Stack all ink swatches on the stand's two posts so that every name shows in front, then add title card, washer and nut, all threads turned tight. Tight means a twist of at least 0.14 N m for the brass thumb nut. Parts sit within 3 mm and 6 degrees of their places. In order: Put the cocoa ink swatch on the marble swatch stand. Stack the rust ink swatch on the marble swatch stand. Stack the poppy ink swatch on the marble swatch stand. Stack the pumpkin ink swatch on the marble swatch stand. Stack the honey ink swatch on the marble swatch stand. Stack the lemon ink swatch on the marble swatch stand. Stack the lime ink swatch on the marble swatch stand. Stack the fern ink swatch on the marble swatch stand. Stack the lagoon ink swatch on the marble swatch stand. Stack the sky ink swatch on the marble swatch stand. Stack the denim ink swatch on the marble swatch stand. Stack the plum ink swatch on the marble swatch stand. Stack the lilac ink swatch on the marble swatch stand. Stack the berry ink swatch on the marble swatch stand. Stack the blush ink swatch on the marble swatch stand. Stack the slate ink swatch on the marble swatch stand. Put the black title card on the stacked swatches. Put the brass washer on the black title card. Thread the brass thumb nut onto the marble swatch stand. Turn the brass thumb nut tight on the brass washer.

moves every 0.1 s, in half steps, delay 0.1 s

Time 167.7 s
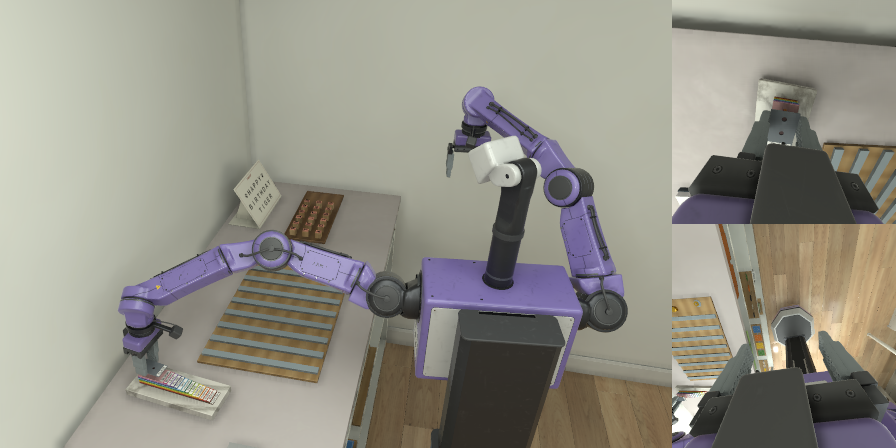C533 R593687607500600500600500491094e637659542 L379771502493600503531500595039e461695523

L496510502
L498510500
L500510500
L500510500
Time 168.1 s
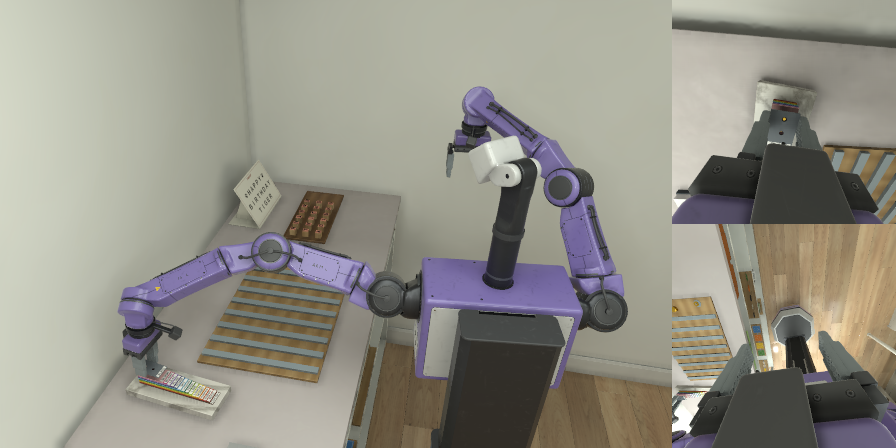C533 R593687608500600500600500491094e637659542 L379773502493600503531500595039e461696522

L500510500
L498508500
hold
L496502502
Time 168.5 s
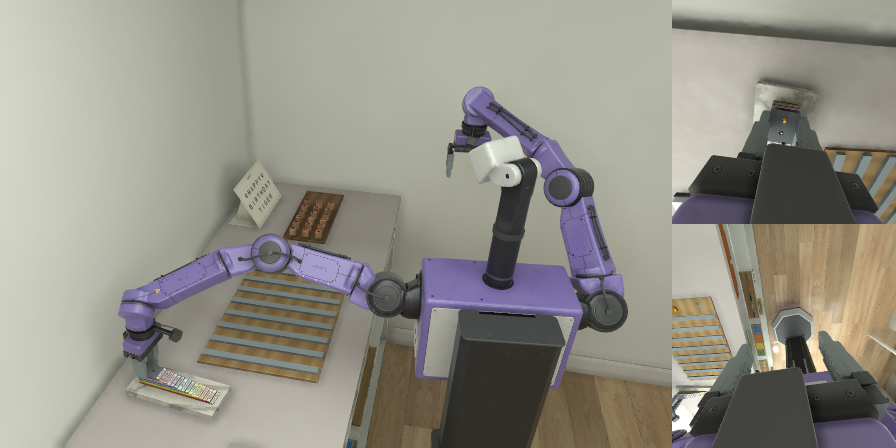C533 R593687608500600500600500491094e637659542 L378774502493600503531500595039e460697522

L496502502500500498500
L498504502498500492500
L500508500495500486500
L500508500495500488500
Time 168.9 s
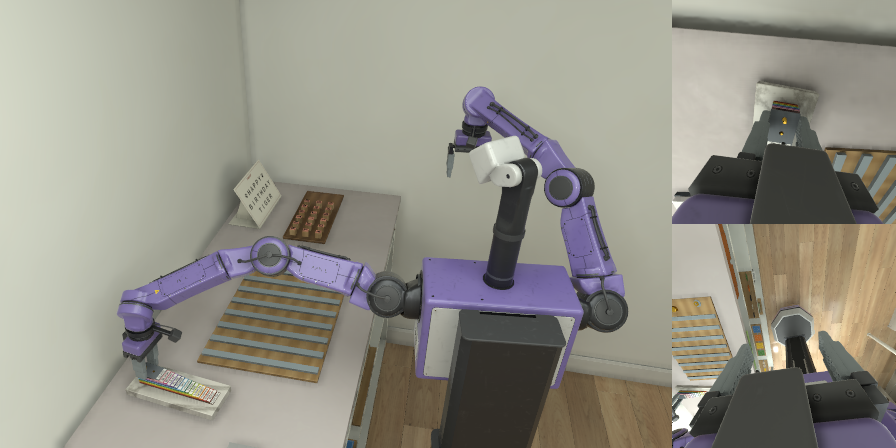C533 R593687607500600500600500491094e637659542 L378775502495600502531500595039e460698521

hold
L500500500500500498500
hold
hold
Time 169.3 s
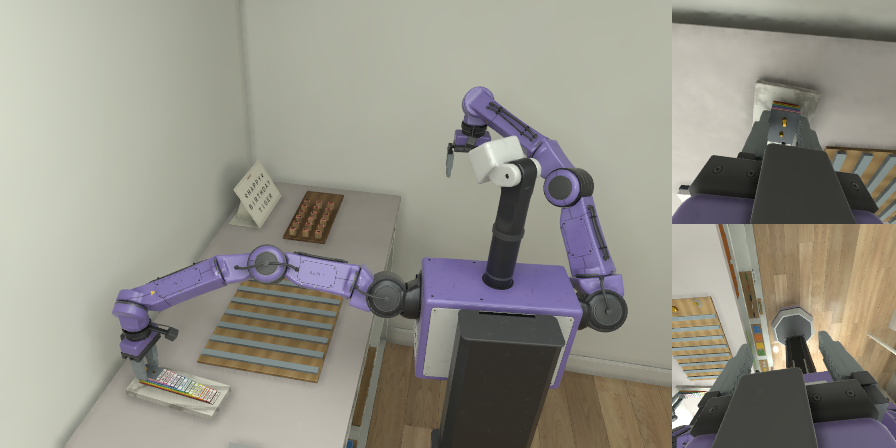C533 R593687608500600500600500491094e637659542 L378776502500600500531500595039e459702519

L500500500
L500500500500500500510
L500500500500500500508
hold
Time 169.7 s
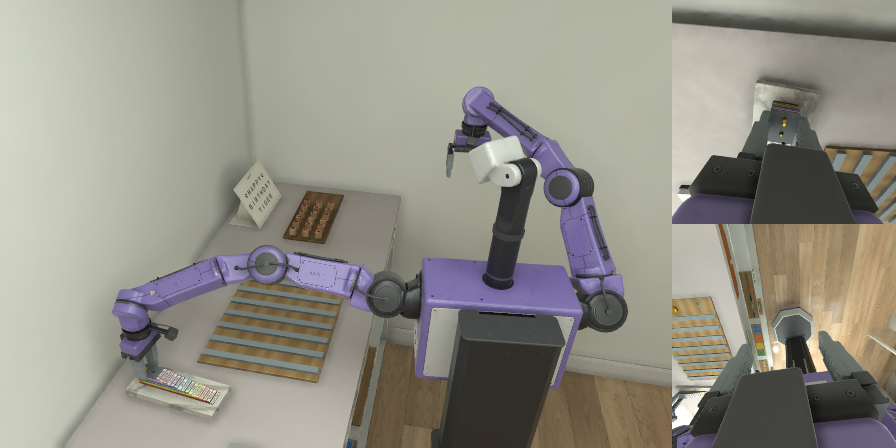C533 R593687608500600500600500491094e637659542 L378776502500600500531500595049e459702519

hold
L502496500
L502480502
L507464512
L520456541
